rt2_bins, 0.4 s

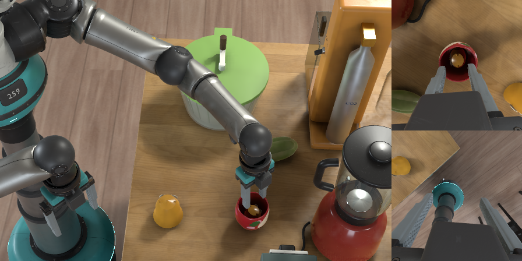R 397 -68 282, 0 0 -100, 0 -100 0, 80. L 552 309 114, 8 2 -100, -12 -99 -3, 37. Camera 995 -283 1418, -43 39 -82, 67 74 0

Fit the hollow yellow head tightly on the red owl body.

0 128 128 128 128 128 128 0 128 128 133 128 128 128 136
